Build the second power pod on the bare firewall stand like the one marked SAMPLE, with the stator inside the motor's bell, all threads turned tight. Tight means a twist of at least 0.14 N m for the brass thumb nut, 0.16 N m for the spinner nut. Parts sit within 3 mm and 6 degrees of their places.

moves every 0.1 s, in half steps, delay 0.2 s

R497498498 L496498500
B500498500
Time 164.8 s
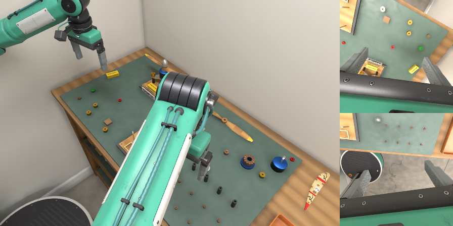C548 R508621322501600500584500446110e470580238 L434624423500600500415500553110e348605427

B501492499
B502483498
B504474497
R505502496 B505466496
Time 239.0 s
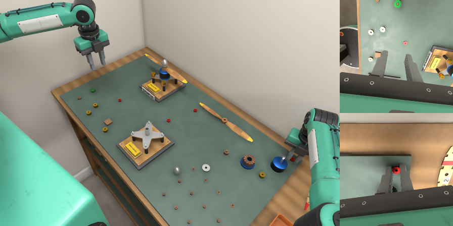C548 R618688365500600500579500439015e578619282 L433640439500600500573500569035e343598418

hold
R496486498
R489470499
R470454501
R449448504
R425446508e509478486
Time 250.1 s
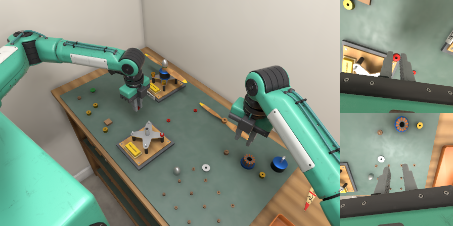C548 R557640352500600500578500437025e584604266 L475666406500600500560500580014e385613426

L533498456
L512502479
L502502492
hold
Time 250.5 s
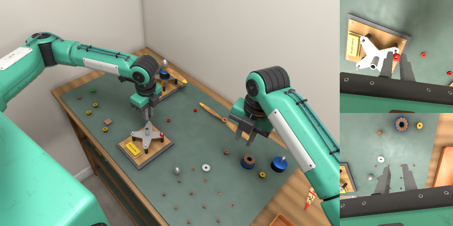C548 R558640352500600500578500437025e584604266 L483665396500600500560500580014e395614426

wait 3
L497498501
hold
L497498501
hold
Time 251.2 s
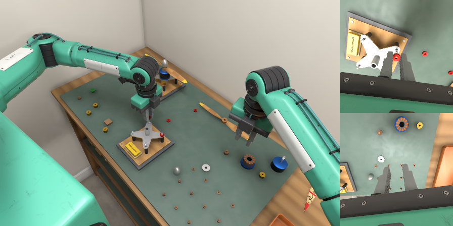C548 R557640352500600500578500437025e584604266 L483666396500600500560500580014e395614426

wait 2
L498510499
L498520499
L499522497
L499518497501500498500e503502499
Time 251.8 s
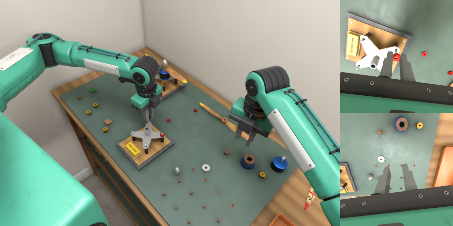C548 R557640352500600500578500437025e584604266 L483667396500600500560500580014e395615425

L498514499
L496510498
L498506499
L498502499
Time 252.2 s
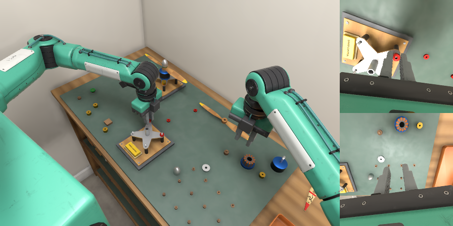C548 R557640352500600500578500437025e584604266 L483671396501600500560500580014e395616425

hold
hold
L498502499
L498506499
L498510499
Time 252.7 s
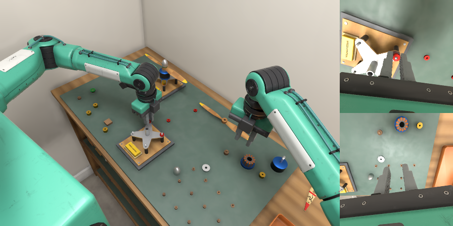C548 R557640352500600500578500437025e584604266 L483672396501600500560500580014e395616425

L498508499500500500510
L498510499
hold
hold
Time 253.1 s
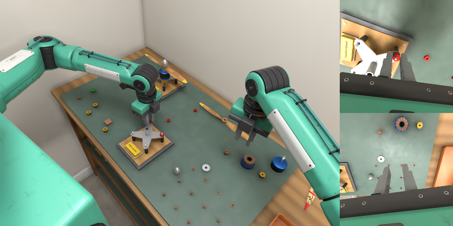C548 R557640352500600500578500437025e584604266 L483674396501600500560500580024e395617425

hold
hold
L496476498500496500500
L500450500500490500504
L518430513500482500500
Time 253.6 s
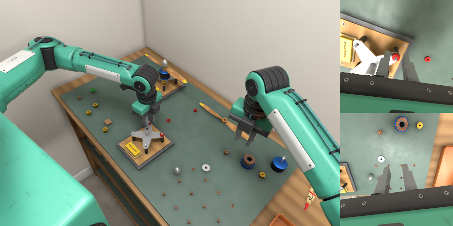C548 R557640352500600500578500437025e584604266 L483674396500600500560500580024e395617425

L537434529500478500500
L558478546500474500500
L567528555500472500500
L563570553500474500500
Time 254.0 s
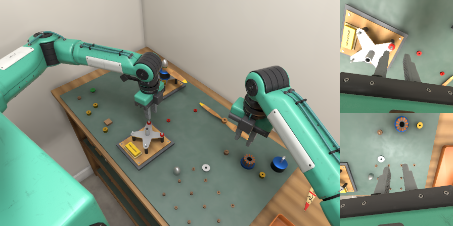C548 R557640352500600500578500437025e584604266 L488661400500600500549500587028e400612425

L550582544503478499500e544534483
L531574528503482499500e528528487
L514552513501488498500
L503530504
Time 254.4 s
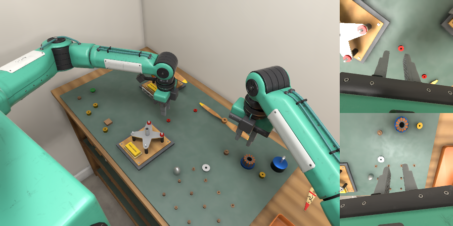C548 R558640352500600500578500437025e584604266 L501675411500600500533500594028e409618422

hold
hold
hold
L498512499
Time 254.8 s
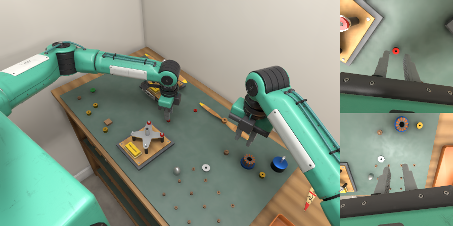C548 R557640352500600500578500437025e584604266 L502680412500600499530500595028e409620422

L498524499
L496532498
L497530496
L497524496
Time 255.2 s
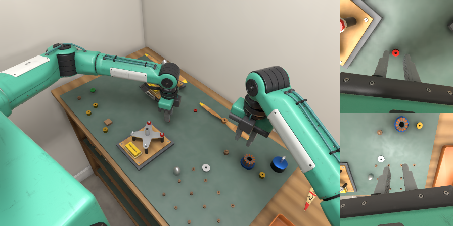C548 R557640352500600500578500437025e584604266 L502684412500600500530500595028e409622421

L498512499
L497504501
hold
L496500498500500500472
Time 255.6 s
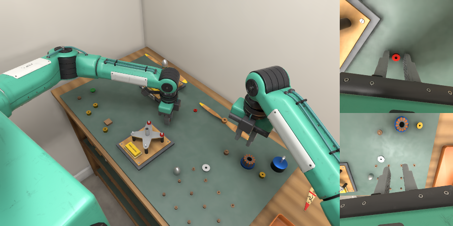C548 R557640352500600500578500437025e584604266 L502688412500600500530500595028e410624421

hold
hold
hold
hold
hold
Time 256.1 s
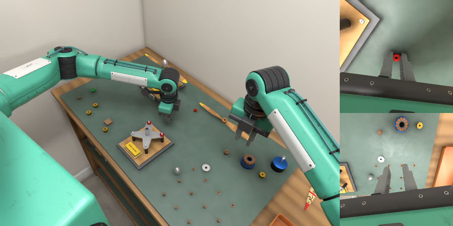C548 R557640352500600500578500437025e584604266 L502688412500600500530500595014e409624421

L496488498
L495472497
L488448492
L479434483
L464426469500498500500
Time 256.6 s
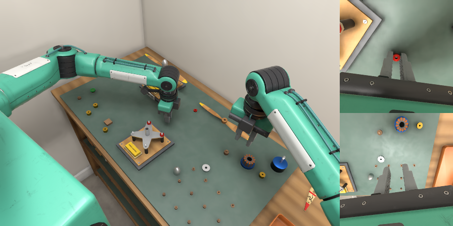C548 R558640352500600500578500437025e584604266 L501683411500600500530500595014e408622422

L449426458e469466514
L439432448
L431444442
L426456437
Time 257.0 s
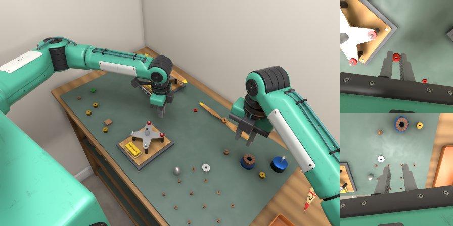C548 R557640352500600500578500437025e584604266 L492668403501600500529500596014e401615425

R498498499 L422468436
L423484434
L426500437499498502500e461500503
L445516453e473506500
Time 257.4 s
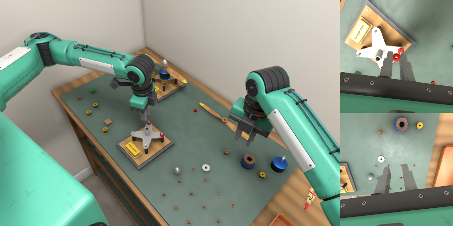C548 R557640352500600500578500437025e584604266 L477661390501600500529499596014e391614426

L468524473
L486520487
hold
hold
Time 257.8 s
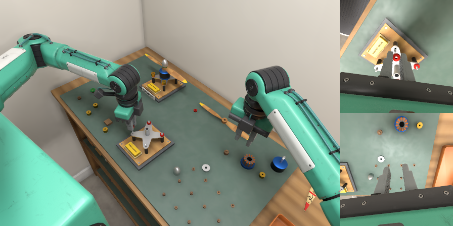C548 R557640352500600500578500437025e584604266 L469665383500600500528500596014e387615426

hold
L498508499
L499520497
L499524497
L498520499
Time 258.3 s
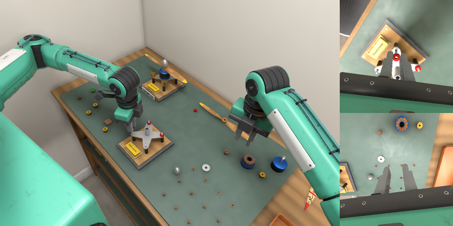C548 R557640352500600500578500437025e584604266 L469667383500600500528500596014e387616426

L498514499
L498510499
L498506499
hold
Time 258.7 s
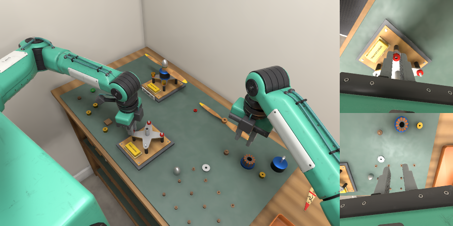C548 R557640352500600500578500437025e584604266 L469671383500600500528500596014e387618425

hold
hold
L498504499
L498508499
L498510499
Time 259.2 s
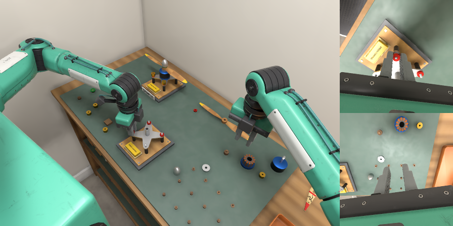C548 R557640352500600500578500437025e584604266 L469672383500600500528500596014e387619425

L498508499500500500510
L498510499
hold
hold
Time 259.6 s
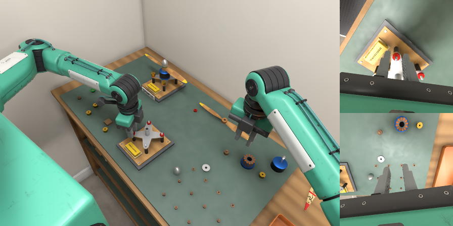C548 R557640352500600500578500437025e584604266 L469674383500600500528500596024e386620425

hold
hold
L499476497500494500500
L504452502500486500505
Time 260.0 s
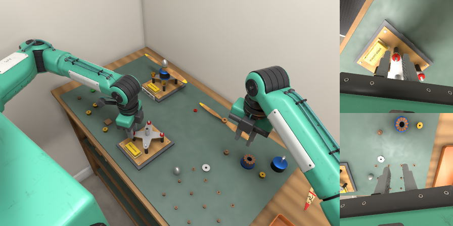C548 R557640352500600500578500437025e584604266 L469674383500600500528500596024e386620425

L523432516501478498500
L545430531500470500500
L570444548500464500500
L586468557500462500500
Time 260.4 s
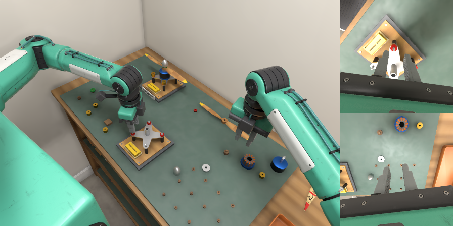C548 R557640352500600500578500437025e584604266 L474662387500600500514500599029e390615426

L592488563500462500500e568488493
L591498564500462500500
L591508564503460499500
L591516564503460499500
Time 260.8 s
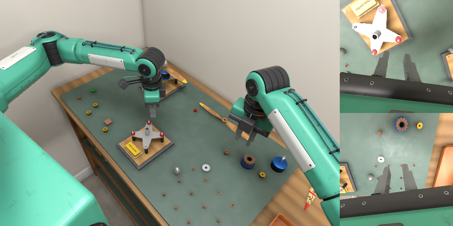C548 R558640352500600500578500437025e584604266 L492658399500600499486501599029e404612425

L591524564503462499500
L589530563501462498500
L586538562501460498500e582504469
L584544561503462499500e581506462
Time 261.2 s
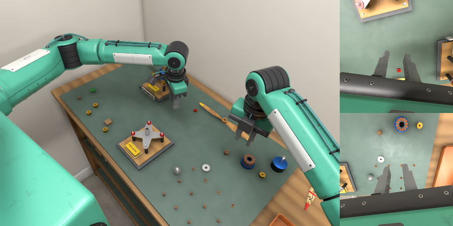C548 R558640352500600500578500437025e584604266 L512663413499600499459501591029e419613420

L578554556504466497500
L567564546503470499500
L542560532503476499500
L521548517504484497500
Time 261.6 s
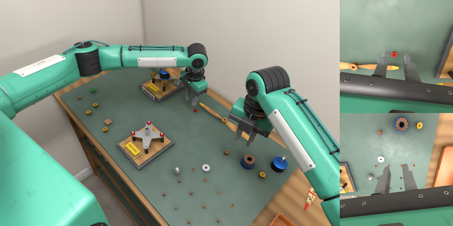C548 R558640352500600500578500437025e584604266 L528674424499600499438500578029e436616412

L503528508
L498508504501498498500
L497498501
hold
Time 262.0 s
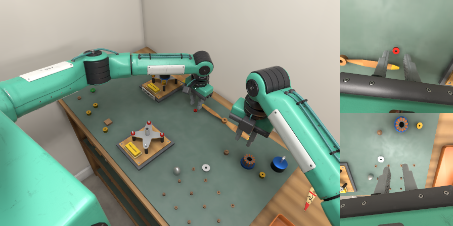C548 R557640352500600500578500437025e584604266 L531680427500600500432500573029e439619409

L496502498
L496512498
L496524498
L498530499
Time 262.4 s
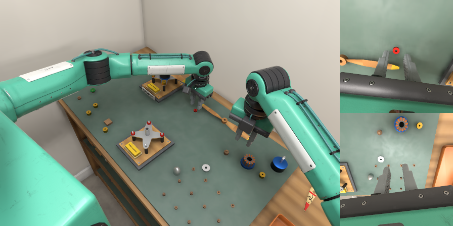C548 R558640352500600500578500437025e584604265 L531681427500600500432500573029e440619409

L498530499
L496522498
L496512498
hold
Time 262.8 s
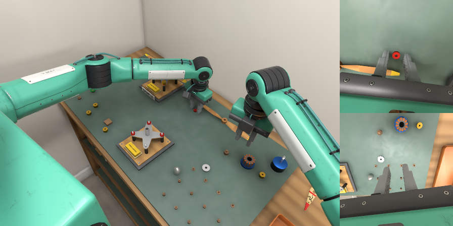C548 R558640352500600500578500437025e584604266 L531688427500600500432500573029e440622407

hold
L496500498500500500471
hold
hold
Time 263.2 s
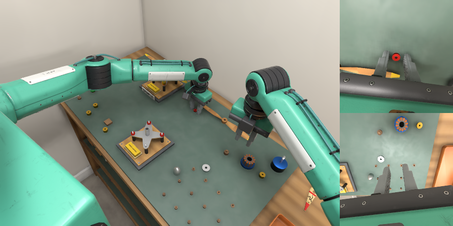C548 R558640352500600500578500437025e584604266 L531688427500600500432500573028e440623407

hold
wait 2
L493488496
L487474489
L474458472e473484523
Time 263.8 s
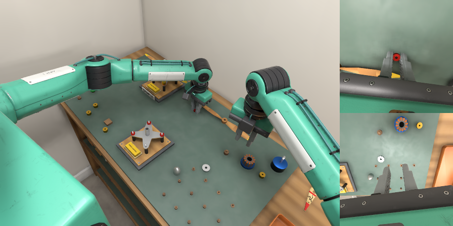C548 R558640352500600500578500437025e584604266 L531688426500600500432500573014e440623407

L459450456500498500500e456482532
L447446441e443486535
L437446429e442492532
L432448425e444492528
